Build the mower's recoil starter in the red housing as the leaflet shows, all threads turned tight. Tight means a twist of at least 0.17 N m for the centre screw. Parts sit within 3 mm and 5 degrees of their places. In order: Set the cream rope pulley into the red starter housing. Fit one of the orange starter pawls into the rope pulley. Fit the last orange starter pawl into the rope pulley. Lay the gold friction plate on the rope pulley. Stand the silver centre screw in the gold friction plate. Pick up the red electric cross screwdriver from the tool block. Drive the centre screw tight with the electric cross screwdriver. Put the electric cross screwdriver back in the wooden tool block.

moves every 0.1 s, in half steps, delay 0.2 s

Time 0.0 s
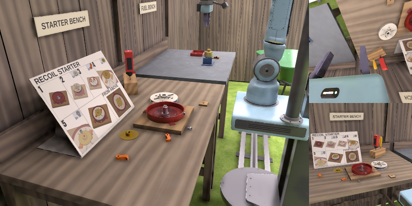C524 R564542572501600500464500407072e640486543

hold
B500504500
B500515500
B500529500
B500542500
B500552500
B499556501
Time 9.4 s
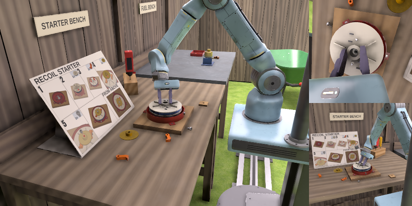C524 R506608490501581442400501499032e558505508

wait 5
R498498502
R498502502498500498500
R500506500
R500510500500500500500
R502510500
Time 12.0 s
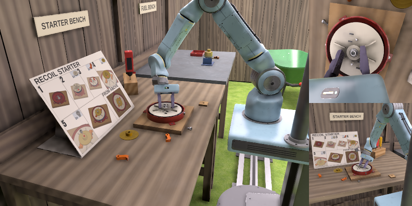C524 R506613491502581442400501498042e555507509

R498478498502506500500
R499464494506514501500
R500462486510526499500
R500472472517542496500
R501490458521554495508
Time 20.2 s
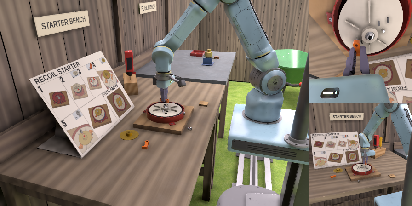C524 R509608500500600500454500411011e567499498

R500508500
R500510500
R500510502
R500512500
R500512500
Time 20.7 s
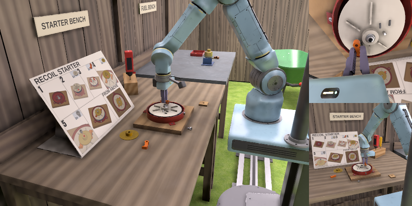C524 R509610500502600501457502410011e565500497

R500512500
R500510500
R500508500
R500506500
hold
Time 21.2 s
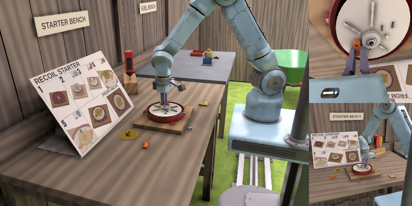C524 R509613500502600501457502410011e563501497

hold
R500502500500500500510
R500502500500500500507
hold
hold
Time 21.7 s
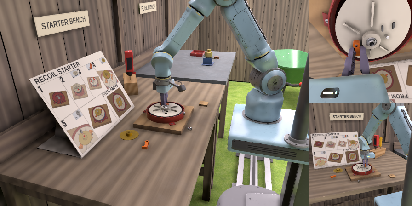C524 R509613500502600501457502410017e563502497

R500496500
R500490500
R499476496500494500500
R497462492500486500500
R495462477500472502500
R489474458500454502500
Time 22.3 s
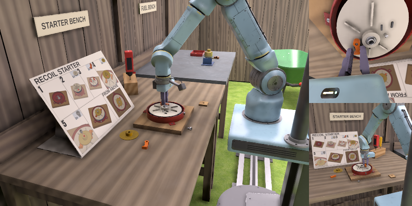C524 R509611500502600501458502409018e564501497

R484490437500438500503
R478508423500426500500
R477520410500418500500
R476524404500412500500
R474524402498412502500
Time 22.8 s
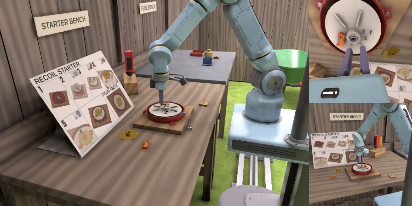C524 R505606487501600501504501400021e565500495

R474522404498414502500
R475522408500416500500
R475522410500418500500
R477522412498420500500
R479520415498422502500
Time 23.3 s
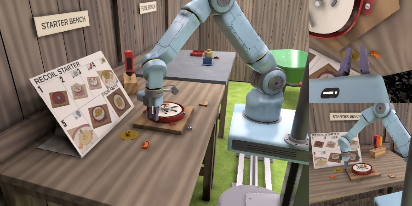C524 R498612461500600501576500435021e554509489

R482516431498438502500
R488510454500458500500
R493506477500478500500
hold
hold
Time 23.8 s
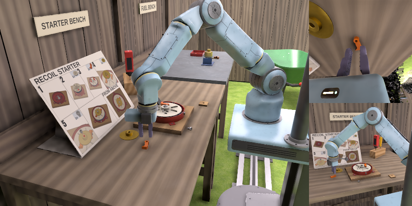C524 R492617442500600500599500488021e545519483

R500500502500500500500
R500500500
hold
R500502500
R500510500500498500500
R500520500
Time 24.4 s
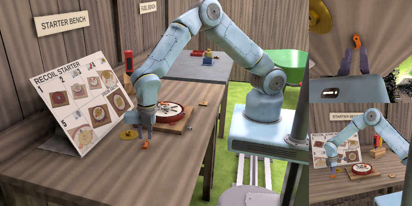C524 R492617441500600500600500495021e544520482

R502530500500498500500
R502532500
R500524500
R498514500500500500479
R496506499
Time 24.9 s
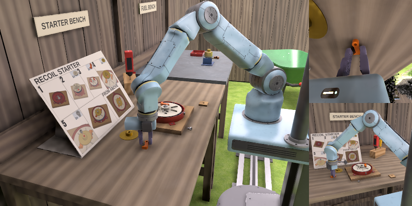C524 R492624441500600500600500496021e542522482

hold
hold
hold
hold
R500492502500498500500
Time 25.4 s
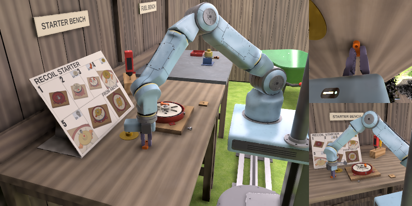C524 R491625440500600500600500496011e541523481

R501484506500494500500
R509474521500484500500
R517468540500470500500
R528460568500454502500
R537460589500440500500
R542462600500434500500
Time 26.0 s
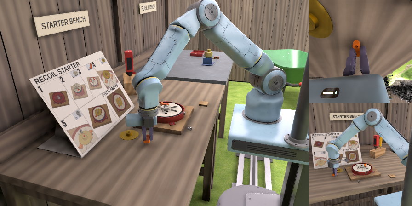C524 R493620445500600500600500509011e544519486

R542466598500434500500
R544466600500432500500
R542470598500432500500
R536480585500438498500
R526492562500450498500
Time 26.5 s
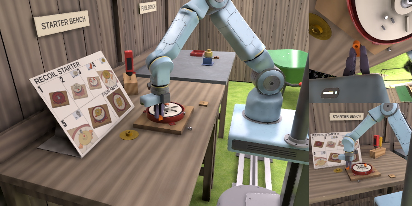C524 R503611468500600500581501558011e556506507

R515504538502466500500
R508508517500480500500
R501506504
R500504502500498500500
hold
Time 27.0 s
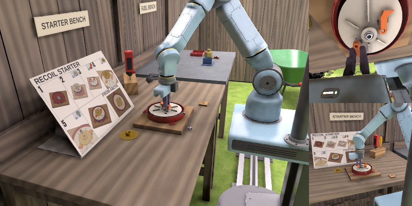C524 R511608485500600500546500589011e563503518

hold
hold
R498502500500496500500
R496506499502492500500
R498510500
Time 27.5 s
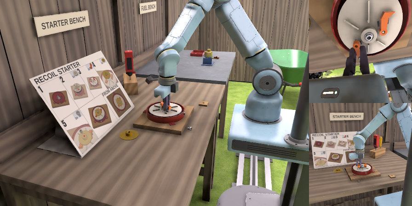C524 R511608485500600500545500589011e563503518

R500510500500498500500
R500510500
R500512500
R500512500
R500510500
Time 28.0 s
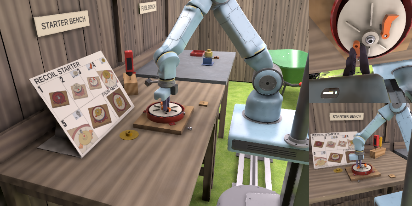C524 R511611485500600500542500591011e561504518

R500512500
R500510500
R500506500
hold
hold
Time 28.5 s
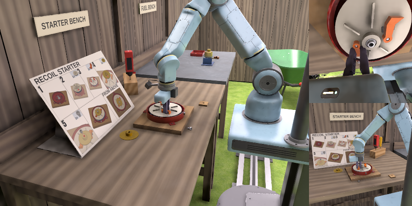C524 R511613485500600500542500591011e559505518

R500500500
hold
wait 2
R500500500500500500510
R500500500500500500507
hold
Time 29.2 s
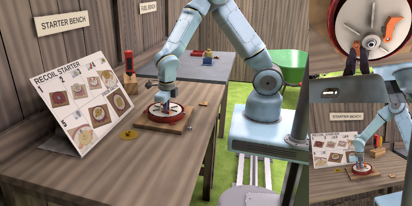C524 R511613485500600500542500591011e559505518

hold
R500498500
R500494500
R498486500
R496472498500504500500
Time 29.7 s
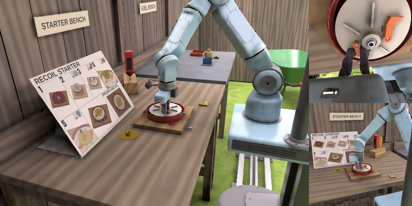C524 R511613485500600500542500591018e559505518

R489466493500512500500
R474472483500520500500
R453488470500530500518
R431510455500542498500
R418526445500548498500
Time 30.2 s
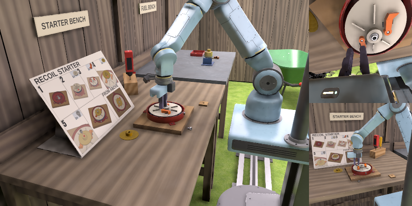C524 R507606482500600500551500586018e561504517

R413534443500550500500
R416534445500548502500
R422532448500544502500
R435528456500538500500
R457518470500526500500
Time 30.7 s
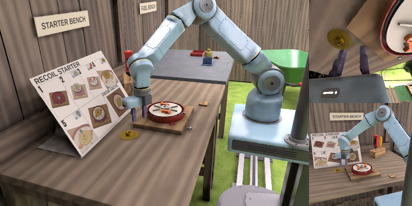C524 R485614469501600500583499556036e545517506

R476510485500514502500
R491504495500506502500
hold
hold
R500506500
